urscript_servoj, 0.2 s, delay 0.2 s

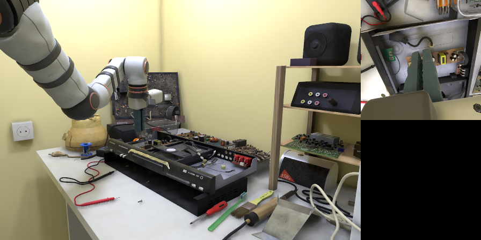R joints 36 7 79 10 -105 -61, 528 -258 865, 16 5 -98, 86 -49 12, 5. Torso joints 767. Camera -353 -533 1070, 97 14 -19, 15 -99 0
servoj([0.6214, 0.1274, 1.3816, 0.1704, -1.8385, -1.0654])
rq_move(242)
set_torso([0.767])

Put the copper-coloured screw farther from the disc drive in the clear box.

servoj([0.6472, 0.1485, 1.3037, 0.2314, -1.4693, -0.6093])
rq_move(255)
